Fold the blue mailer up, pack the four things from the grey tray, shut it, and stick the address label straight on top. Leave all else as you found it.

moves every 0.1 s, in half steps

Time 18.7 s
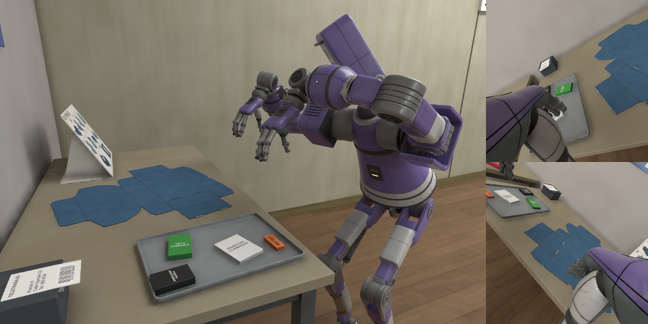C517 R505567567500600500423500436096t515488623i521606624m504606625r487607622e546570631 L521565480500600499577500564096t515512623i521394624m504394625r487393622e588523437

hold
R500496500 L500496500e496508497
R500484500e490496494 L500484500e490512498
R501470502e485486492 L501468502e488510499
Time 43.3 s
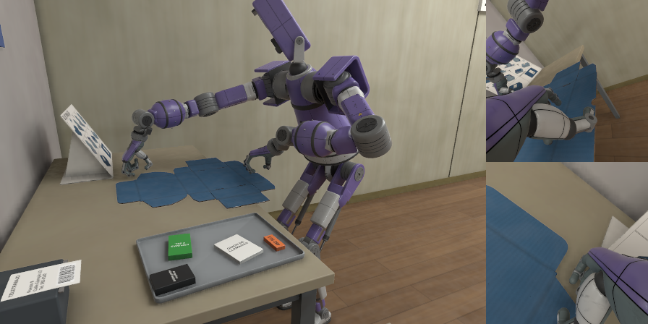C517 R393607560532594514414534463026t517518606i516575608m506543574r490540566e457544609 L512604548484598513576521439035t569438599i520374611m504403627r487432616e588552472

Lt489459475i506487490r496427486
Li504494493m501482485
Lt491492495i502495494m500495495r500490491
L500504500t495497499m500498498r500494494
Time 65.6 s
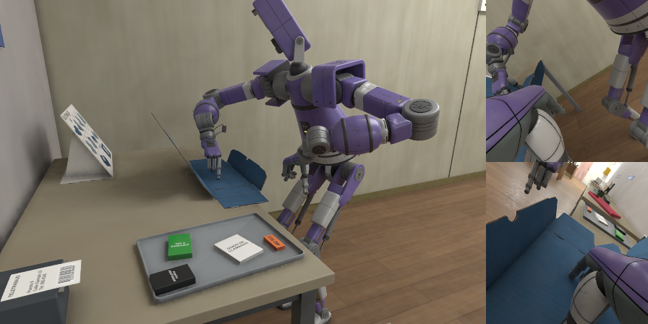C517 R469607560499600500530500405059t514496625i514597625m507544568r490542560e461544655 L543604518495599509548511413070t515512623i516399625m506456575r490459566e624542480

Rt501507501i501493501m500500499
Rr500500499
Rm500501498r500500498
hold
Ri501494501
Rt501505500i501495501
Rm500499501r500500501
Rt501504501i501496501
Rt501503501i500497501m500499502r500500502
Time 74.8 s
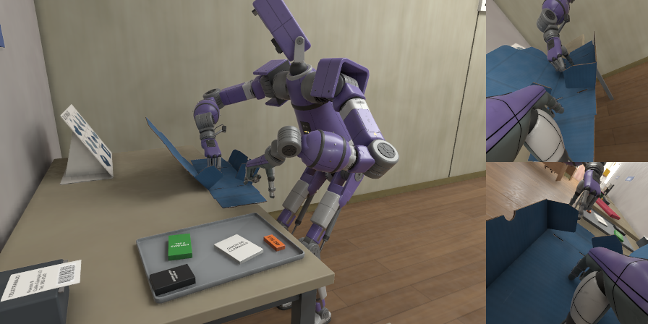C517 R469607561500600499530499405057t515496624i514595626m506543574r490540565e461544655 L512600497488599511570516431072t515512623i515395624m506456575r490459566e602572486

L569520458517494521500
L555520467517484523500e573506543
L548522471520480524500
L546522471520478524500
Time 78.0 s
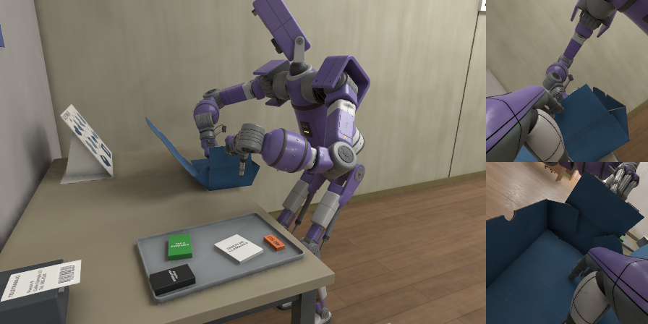C517 R469607561500600499531499405057t515496624i514595626m506543574r490540565e461544655 L492580512483587547528550418072t515512623i515395624m506456575r490459566e569574487

L500502500
L508508474497500499500
L522518434495500498500
L530530408489500496500i500495498
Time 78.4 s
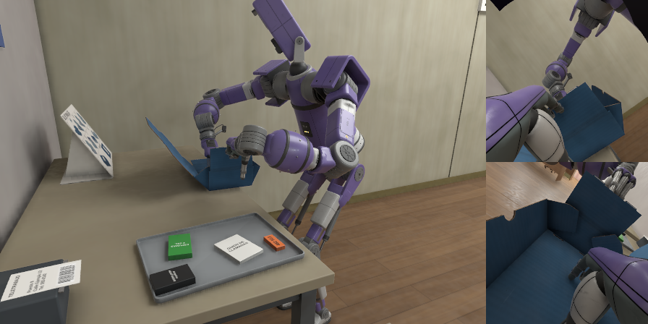C517 R469607561500600499531499405057t515496624i514595626m506543574r490540565e461544655 L494582506484587546529549418072t515512623i515394623m506456575r490459566e571572485

L532542405484500494500
L530548410479500492500
L529548417476498491500i500498499
L526516428473496491500i500502501
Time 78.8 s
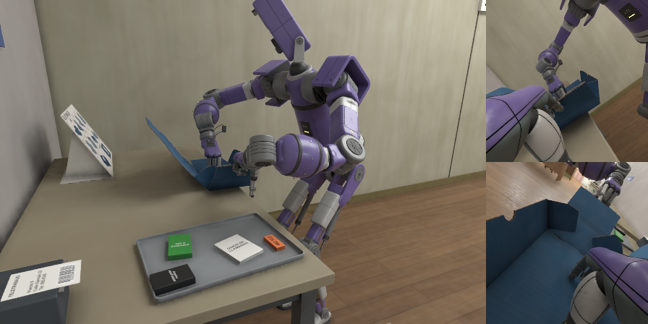C517 R469607561500600499530499405057t515496624i514595626m506543574r490540565e461544655 L500591487488593534531536412074t515512623i515391622m506456575r490459566e573567481

L524468442470492488500i500503501e522450467
L515426466467490487500i500502501
L507402492467490487500
L501420506475492490500e503456479
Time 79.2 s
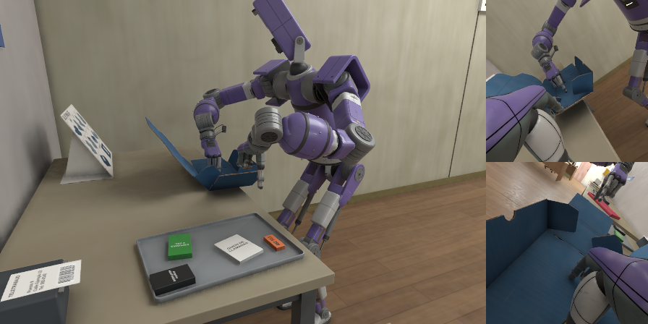C517 R469607561500600499531499405058t515496624i514595626m506543574r490540565e461544655 L504582478494599515538516409072t515512623i515394623m506456575r490459566e577557475

L498458505e502472486
hold
hold
L499500498500500500500
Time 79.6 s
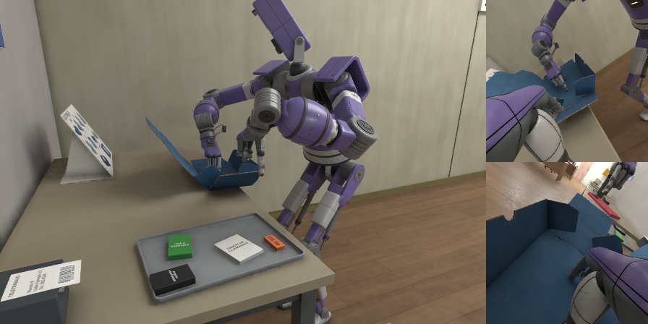C517 R469607561500600499530499405057t515496624i514595626m506543574r490540565e461544655 L504574479497600506541507409072t515512623i515394624m506456575r490459566e577554473

hold
hold
Li501500500m500500503
Li504500500m499496520
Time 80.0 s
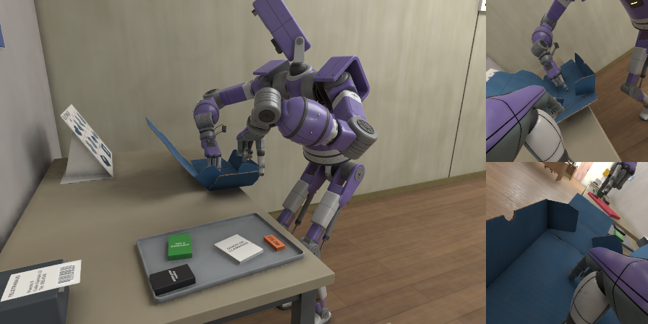C517 R469607561500600499530499405057t515496624i514595626m506543574r490540565e461544655 L504574479497600506541507409072t515512623i516394624m506457577r490459566e577553473

Li506500500m499475542
Li507500500m500451543
Lm501444527
Lm501468508
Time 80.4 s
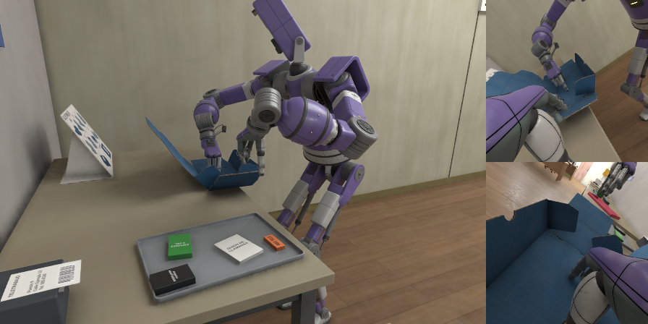C517 R469607561500600499530499405057t515496624i514595626m506543574r490540565e461544655 L504574479497600506541507409096t515512623i524395624m506404626r490459566e577553473

Lm501483500
hold
R499500498500500500500
Lm500498500
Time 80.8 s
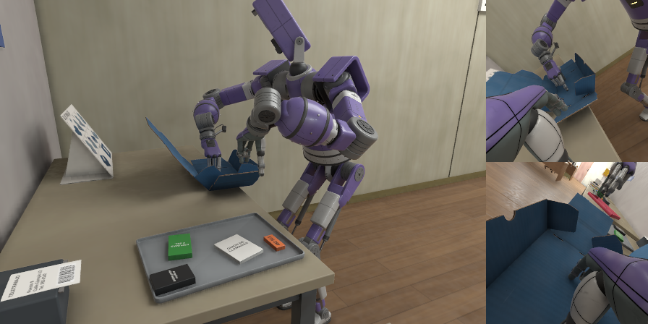C517 R469607561500600499531499405057t515497624i514595626m506543574r490540565e461544655 L504574479497600506541507409096t515512623i524395624m506395625r490459566e577554473

hold
hold
hold
Rt500500501i500501500 L480500543499500498500t500491501i500509501m500505500
R501500502t500497500i500505499 L462498582496500497500
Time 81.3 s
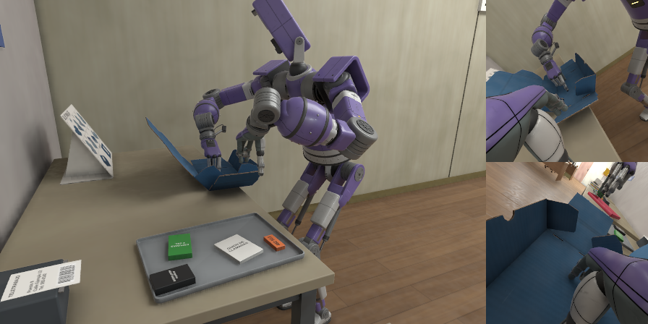C517 R469607560500600499531499405058t515497624i515596626m506543574r490540565e461544655 L503574481497600506541507409096t515510623i524397624m506395625r490459566e576554473

R500488504502500499500t500493499i500508498m500500501r500500501 L452498605495500498500t500493501i500506501m500505500
R500474504t500492498i500508498 L452496605495500498500m500505500
R501462502t500494499i501505499 L454496604m500505500
R499458507 L454496604497500499500m500503500
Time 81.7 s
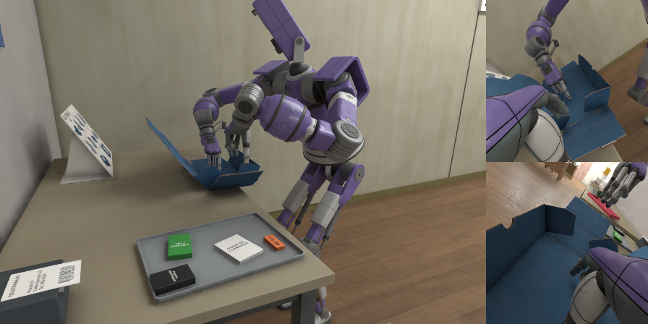C517 R469603561500600500530500405070t515489623i515605623m506543574r490540566e461542656 L493573503499600503541503409086t515503624i524403625m506402625r490459566e567557476

R490470545500502500500 L454498604497500499500
R481484586503504501500 L456502603497500499500
R479494610 L459512604497500499500
R478496612503502501500 L460522603
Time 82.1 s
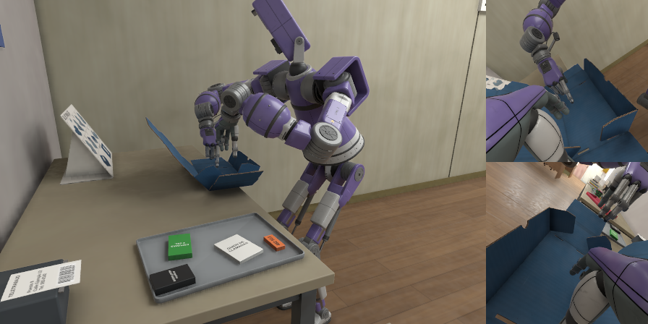C517 R466598575499600501529501404071t515488623i516605624m506543574r490540566e467536669 L484574524500600500541500409085t515503624i524403625m506403625r490459566e554559482

R477496610504502498500 L462528602
R476496609504502498500 L464534597
R476496613504504500500 L469548583
R477496610 L478564561
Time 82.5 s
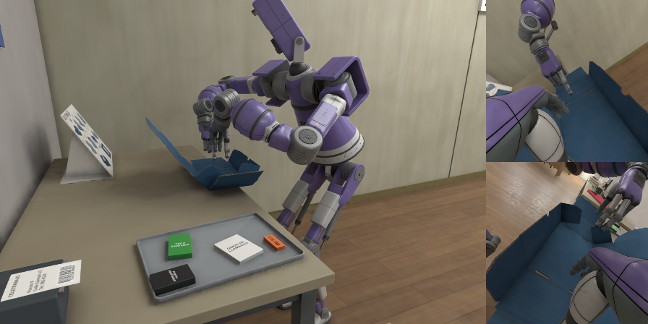C517 R461597599499600503527503404071t515488623i516605624m506543574r490540566e480527685 L477581544500600500541500409085t515503624i524403625m506403625r490459566e544563491

R478496608503502501500 L488586539
R482496606503502501500e562466542 L492600521
R502498597504502500500 L496594511
R529500579 L499572507
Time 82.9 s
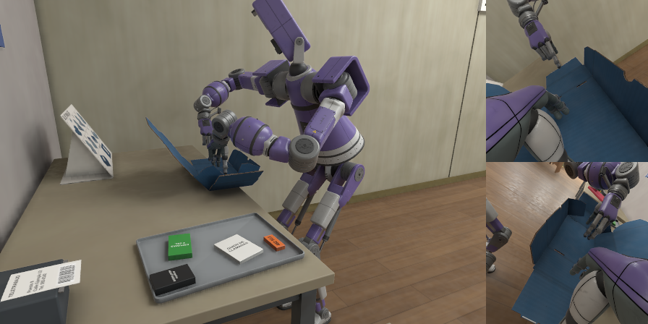C517 R458596620498600504525505403071t515488623i516605624m506543574r490540566e493520693 L475600550500600500541500409085t515503624i524403625m506403625r490459566e546572496

R565506562 L500554504
R593510547 L500542500
R607510538e582460523 L500524500
R600508534
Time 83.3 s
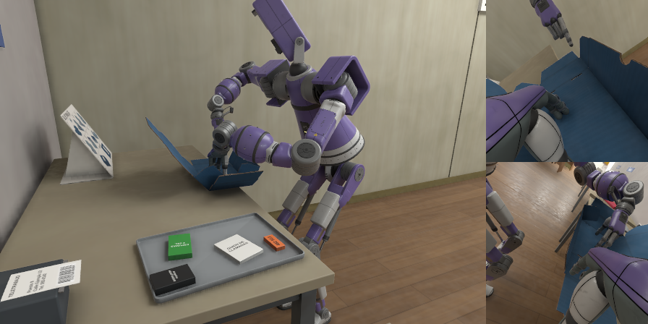C517 R475598632498600505525506403071t515488623i516605624m506543574r490540566e508511699 L474607550499600501541501409085t515503624i524403625m507404624r490459566e548574498

R563506521
hold
Lm500498502
hold
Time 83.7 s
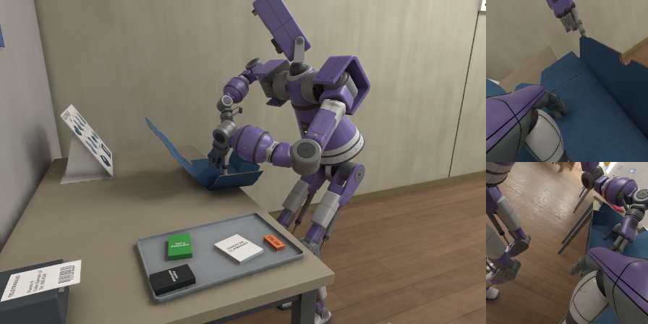C517 R484599634498600505525505403071t515488623i516605624m506543574r490540566e515508700 L474607551499600501541501409085t515504624i524403625m507404624r490459566e548574498

hold
R499500498500502500500 Lt500499501m499497502
hold
hold
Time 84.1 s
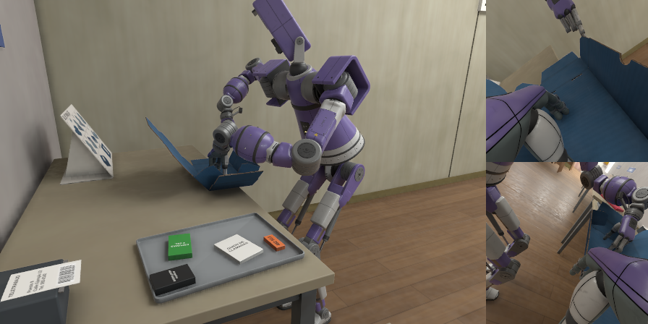C517 R484599634499600505524505403071t515488623i516605624m506543574r490540566e515508700 L474607551498600501541502409085t515504624i524403625m507405625r490459566e548574498

Lm499496501
hold
Lt501499500m499495501
hold
hold
Lm499495501
Lt501499500
Lm499494501
hold
Lt501499500
hold
Lm499494501
hold
hold
Lm499493501
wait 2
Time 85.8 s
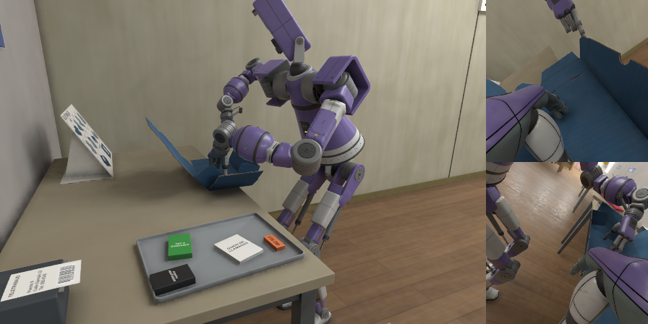C517 R484599634499600505524505403071t515488623i516605624m506543574r490540566e515508700 L475607550498600501541502409084t515503624i524403625m506404625r490459566e548574498

R504516471
R507530444
R485532441 Lm499493500
R453520458
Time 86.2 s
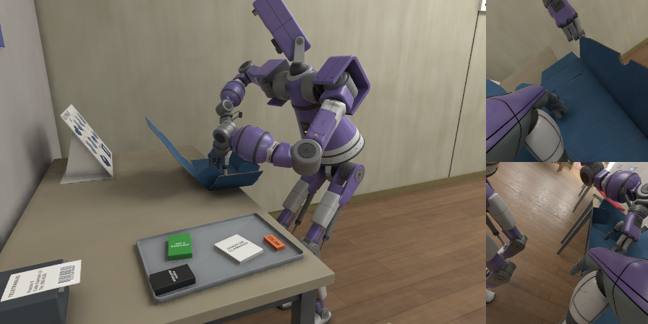C517 R484603626499600505524506403071t515488623i516605624m506543574r490540566e505511698 L475607550498600501541502409084t515503624i524403625m506404625r490459566e548574498

R438504467
R441490468 Lt501500500
R448484460i499501500 Lm499492501
R454482451
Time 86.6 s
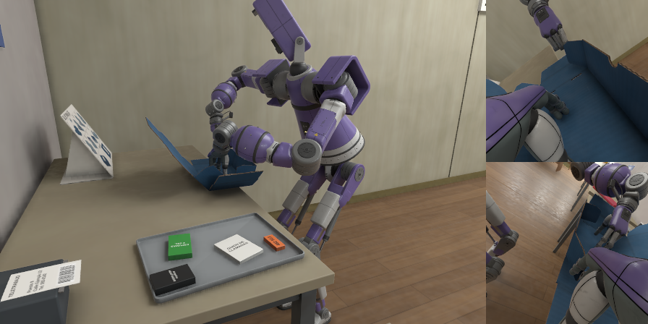C517 R472602619499600505524505403071t515488623i516606624m506543574r490540566e496517695 L475607550498600501541501409084t515503624i524403625m506403625r490459566e548574498

R466482443
R480486439
R492490433
R505494431
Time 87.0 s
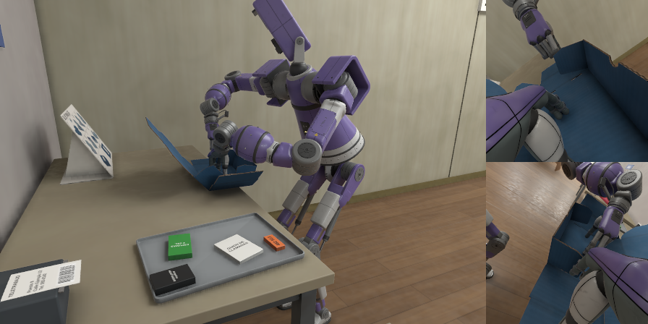C517 R468599605499600506524506403071t515488623i515605624m506543574r490540566e486523689 L475607550498600501541501409084t515503624i524403625m506403625r490459566e548574498

R520500435
R534506442
R544512453 Lt501500500
R550516461i500502499
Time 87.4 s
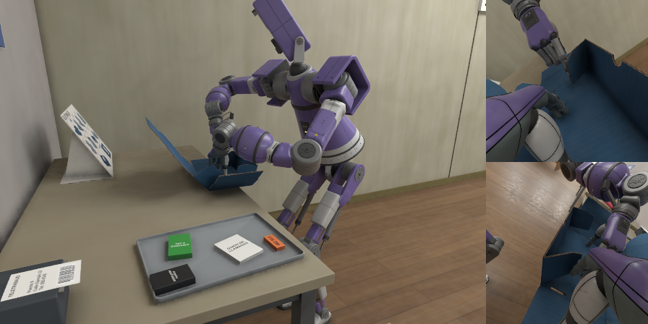C517 R475600593498600506524506403071t515488623i515605624m506543574r490540566e479529684 L474607550498600501541502409086t515503624i524403625m506401625r490459566e548574498

R554518474
R555518485 Lm499495501
R535512494i500504498
R509504500499502498500
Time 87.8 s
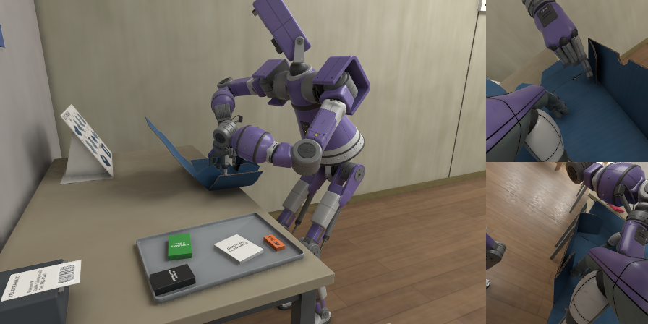C517 R484603591498600505524506403070t515488623i514602625m506543574r490540566e477532681 L474607550498600501541502409086t515503624i524403625m506402625r490459566e548574498

R482492509499516498500i501506498 Lt501500501m499496501
R462480518500528500500i501507498
R449476537500526500500i501506498 Lm499496500
R443478553500516500500 Lm499497500
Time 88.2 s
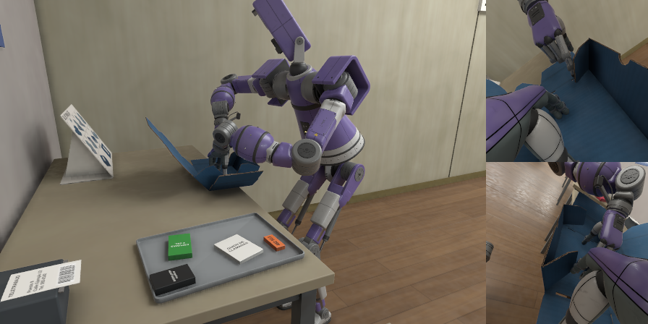C517 R477599596500600505509505401073t515488623i515609622m506543574r490540566e481527686 L474607550498600501541501409085t515503625i524403625m506402625r490459566e548574498

R448488573i500498501 Lt500496500i500503500m500501500r500500499
R457496582e557462537 Lt500491501i500505501m500504501r500500497
R476500556i500497501 Lt500488501i500505501m500506501
R492500520 Lt500490501i500502501m500505501r500500497
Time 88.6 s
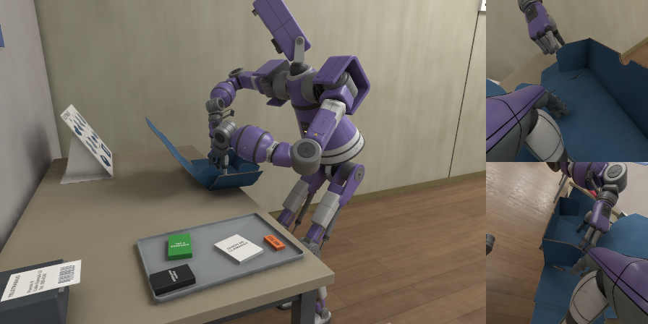C517 R470598609500600505507505400072t515488623i515606624m506543574r490540566e492520693 L474607550499600501541501409083t515502625i524407626m506402625r490459563e548574498

Lt500492501i500501500r500500497
Lt500494501m500504501r500500497
Lt500495501i500500499m500503501r500500497
R483504510500504500500 Lt500496501i500499500r500499498
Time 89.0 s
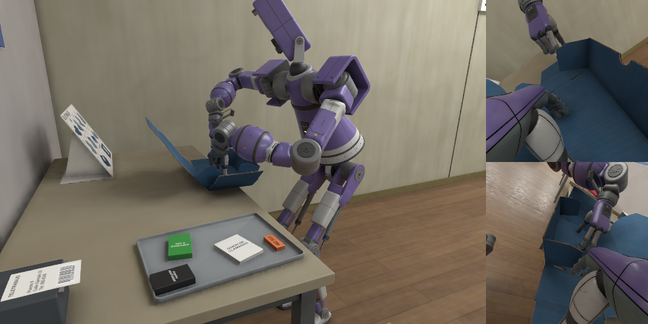C517 R470598609500600505507505400072t515488623i515606623m506543574r490540566e492520693 L474607551499600500541501409082t515502625i524407626m506402625r490459560e548574498

R450510530497512499500 Lt500497500m500502500
R422516546496518500500 Lt500498500i500498500r500500501
R413518550494522501500 Lt500496500i499500500m500503501
R409516541494520501500 Lt500497500m500502501
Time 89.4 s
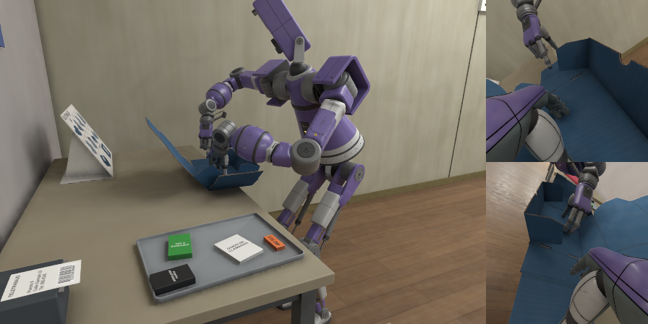C517 R454601618500600501494501400072t515488623i515606623m506543574r490540566e493519693 L474607551499600500541501409083t515502625i524406626m506402625r490459560e548574498

R407514520496514500500 Lt500498500i500499500r500500501
R407512495 Lr500500502
R405508477 Lt500499501
R423510464 Lr500500502
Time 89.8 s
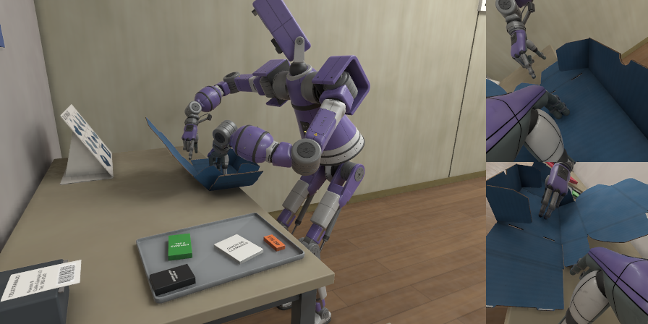C517 R435603616501600500490500400072t515488623i515606623m506543574r490540566e485525688 L474607551499600500541501409084t515502625i524405626m506402625r490459562e548574498

R471520454 Lt500499500i500499500
R513522456501502502500 Lt500498500r500501502
R536510468 Lt500495500i500501500m500503501r500501500
R542492482501504502500 Lt500496501r500500499
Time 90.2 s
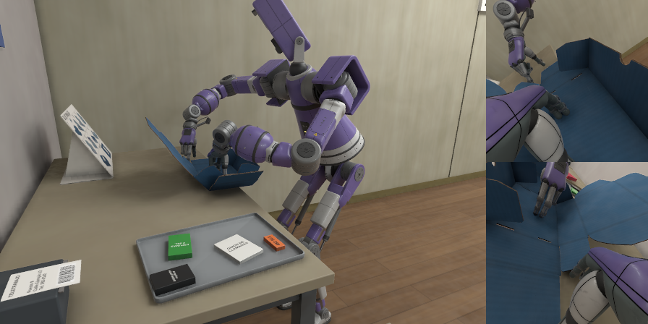C517 R437606609500600500489500401069t515488623i513600625m506543574r490540566e480528685 L474607551499600500541501409084t515503624i524406626m506403625r490460563e548574498

R553476490502504499500 Lt500497501i500500499m500502501r500499498
R562466491504504498500i503508498 Li500498500
R564466485504504498500i504509497 Lt499497500r500500501
R561468475504504498500i504509497 Lm500499501
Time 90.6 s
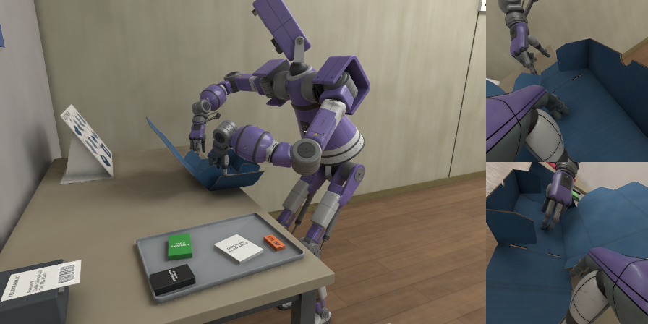C517 R449599608500600502484502401070t515488623i515603624m506543574r490540566e485524689 L474607550499600501541501409085t516504624i524404626m506404625r490459562e548574498

R555474463505504497500i503508497
R550482452505506497500
R542488444504508498500 Lt500498501r500500501
R534496437502512499500i500499500
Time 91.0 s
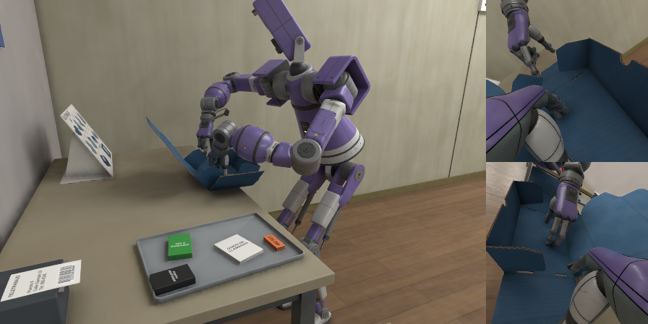C517 R459595598501600505479505402073t515488623i517609622m506543574r490540566e484524688 L474607550499600501541501409085t515504624i524404626m506404625r490459564e548574498

R524504433500514500500i500497501
R513514434500514500500i499495502
R499522438500514500500i499494502e453532452 Lt500495500i500501500m500501501
R489528443500514500500i500494502 Lt500494500i500502500r500500498
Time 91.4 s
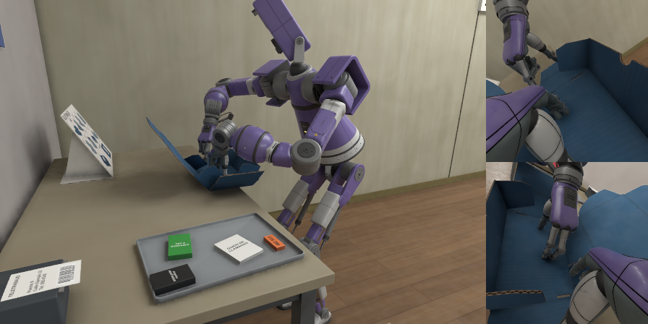C517 R461598585501600505470505405069t515488623i516602624m506543574r490540566e475531679 L474607550499600500541501409084t516504624i524404626m506404625r490459564e548574498

R480532448500512500500i500495502 Lr500500497
R481530460500510500500i500496501 Lt500495501i500501500
R488516479 Lt500496501m500501501
R502496508500498500500 Lt499497501i500499500m500500501r500500501
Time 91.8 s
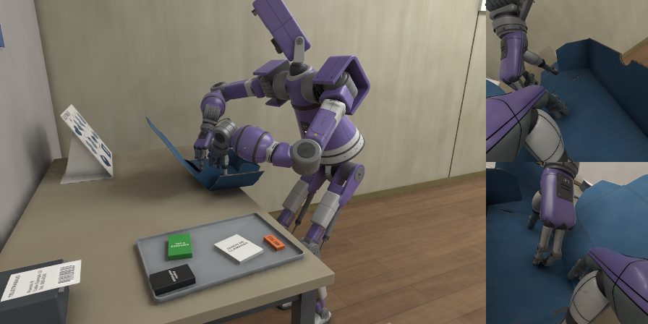C517 R458603578502600505464505407067t515488623i516596626m506543574r490540566e469536671 L474607550499600501541501409084t516504624i524405626m506404625r490459561e548574498

R514472540500490500500
R515460564500484500500i499500500 Lt499498500r500500502
R506464577500482500500
R490478582500480500500i499506499
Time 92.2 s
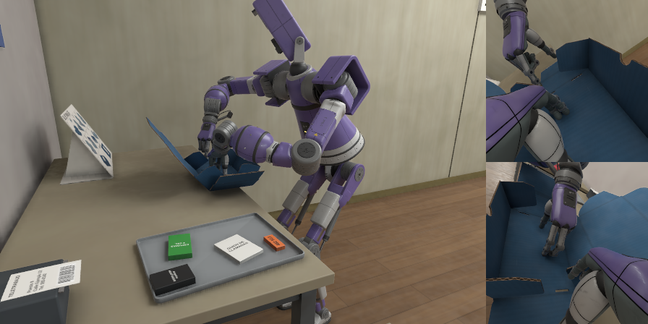C517 R461596589501600505473505404067t515488623i515596626m506543574r490540566e477529682 L474607550499600501541501409085t515504624i524404626m506404624r490459563e548574498

R473492584499482498500i500508498 Lr500500501
R469500570499488498500i500507498 L503516496
R480502538 Lr500500501
R494502510500498500500
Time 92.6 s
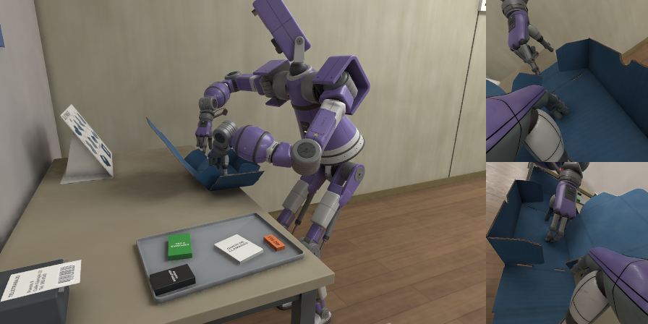C517 R456595603501600504482504402071t515488623i515605624m506543574r490540566e486523689 L474607550499600501541501409085t515504624i524404626m506404624r490459564e548574498

Lt500499501
Lr500500501
hold
Lt500498500
Lt500496500i500501500m500501501r500500499
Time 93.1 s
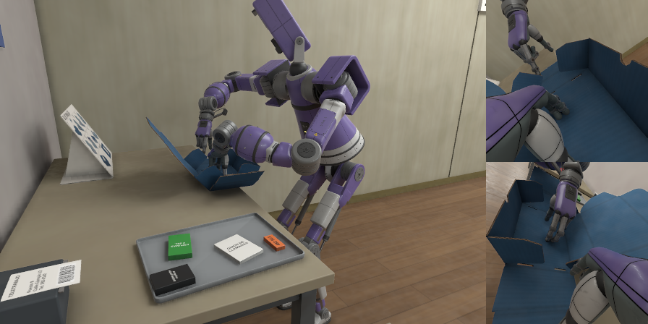C517 R456595603501600504482504402071t515488623i515605624m506543574r490540566e486523689 L474607550499600500541501409084t515503625i524404626m506404625r490459565e548574498

Lt500494500i500502500r500500497
Lt500495501i500501500
Lt500496501
Lt500497501m500501501
Lt500498500i500499500m500500501
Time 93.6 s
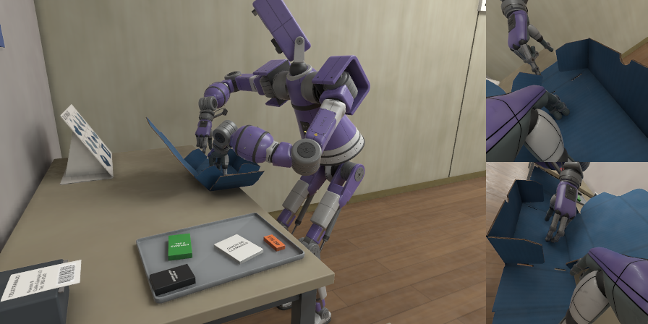C517 R456595603501600504482504402071t515488623i515605624m506543574r490540566e486523689 L474607550499600500541501409084t516503624i524404626m506404624r490459562e548574498

Lr500500501
hold
Lt499499500r500500502
hold
hold
hold
hold
Lr500500501
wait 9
R502490504491512500500
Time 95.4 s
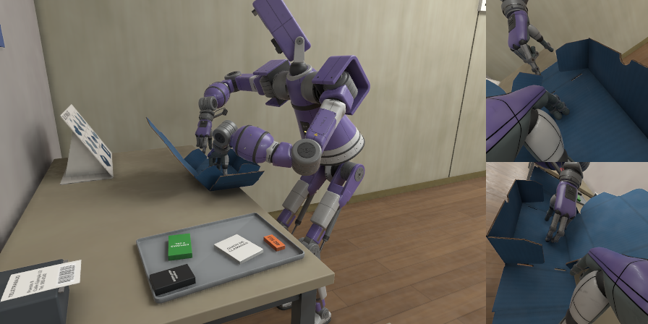C517 R456595603501600504482504402071t515488623i515605624m506543574r490540566e486523689 L474607550499600501541501409085t515504624i524404626m506404625r490459565e548574498

R505482506484526499500e534472521
R507476510479532499500
R506476508479532497500
R504474509476532496500
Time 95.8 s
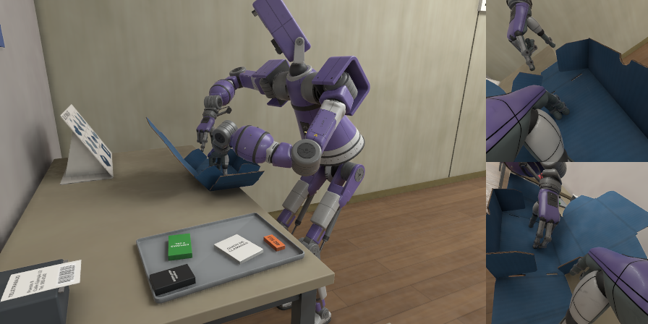C517 R457591604501600491463492407071t515488623i515605624m506543574r490540566e494518693 L474607550499600501541501409085t515504624i524404626m506404624r490459565e548575498

R504476509476530496500
R503476507475528494500
R504478503472526491500
R502478499471524490500
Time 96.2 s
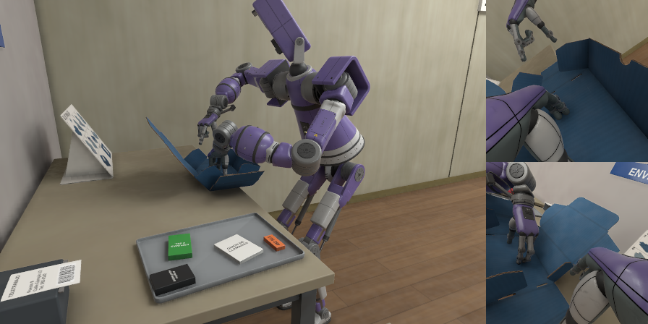C517 R458586605501597475447480418071t515488623i515605624m506543574r490540566e502513697 L474607550499600501541501409085t515504624i524404626m506404624r490459565e548575498

R501478497470522488500
R501480497470520488500
R501484497469518486500e496460491
R499486494468514484500e475448481
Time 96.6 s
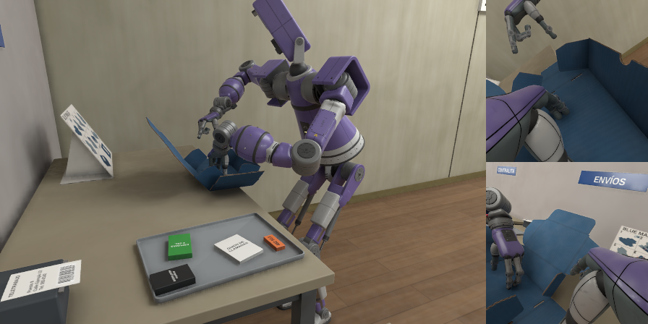C517 R459581604504589455433469433071t515488623i515605624m506543574r490540566e505509697 L474607550499600501541501409085t515504624i524404626m506404624r490459565e548574498

R499490489467510482500e467462478
R498494486468508480500
R497498484468504480500
R495502485468500480500
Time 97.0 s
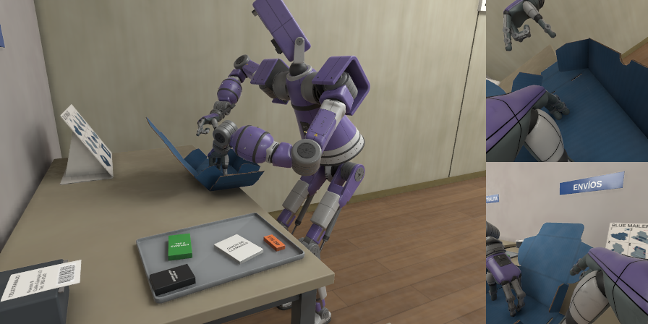C517 R459578600512573433423464447071t515488623i515605624m506543574r490540566e499505693 L474607550499600501541501409085t515504624i524404626m506404624r490459565e548574498

R495506485467498478500
R496506482468498475500
R495508480471496476500
R495510480471492476500
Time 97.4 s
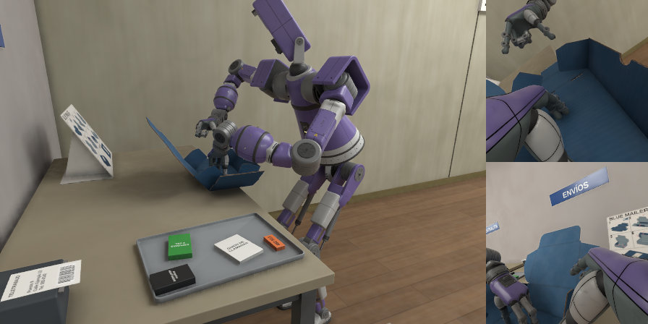C517 R459579596524554419418466453071t515488623i515605624m506543574r490540566e492511691 L474607550499600501541501409085t515504624i524404626m506404624r490459565e548574498

R494514478471488476500
R493516477474486477500
R492518475474484477500
R492516475474484477500
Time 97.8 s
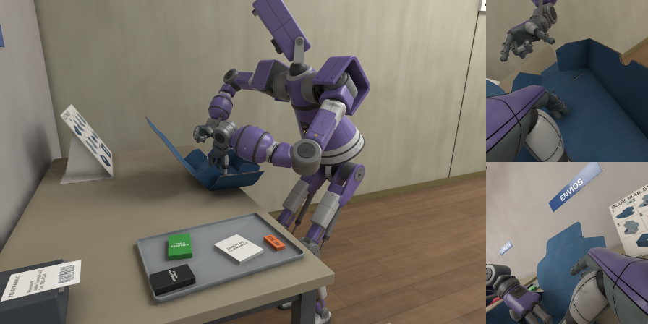C517 R459581592539532414418470452071t515488623i515605624m506543574r490540566e485523689 L474607550499600501541501409085t515504624i524404626m506404624r490459565e548574498

R493518477476484478500
R495510485486490485500
R499504494495496494500
hold
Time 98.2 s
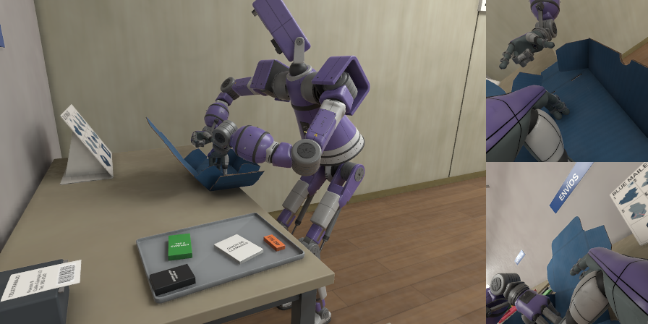C517 R458582588549517414418474448071t515488623i515605624m506543574r490540566e482532686 L474607550499600501541501409085t515504624i524404626m506404624r490459565e548574498

hold
R497502499
Rt500498499i501503499m500501502
Rt500491496i502511495m499509519r500500510
Rt498484491i504519489m497538538r498518537
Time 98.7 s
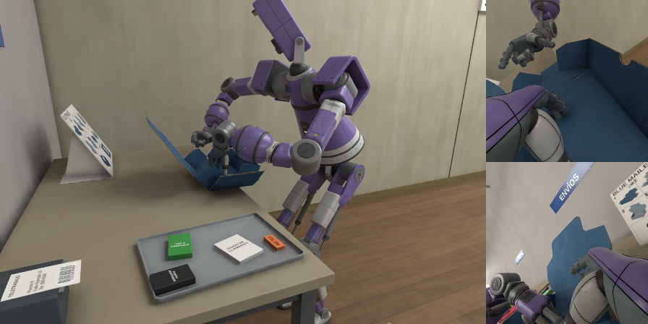C517 R458582588549517414419474448077t515485622i516609622m507545581r490540569e482532686 L474607550499600501541501409085t515504624i524404626m506404624r490459565e548574498

Rt500480487i505518488m497568534r496561546
Rt500485487i504513489m498573512r496579528
Rt501493493i502507493m502548496r500569499
Rt500497496m501521493
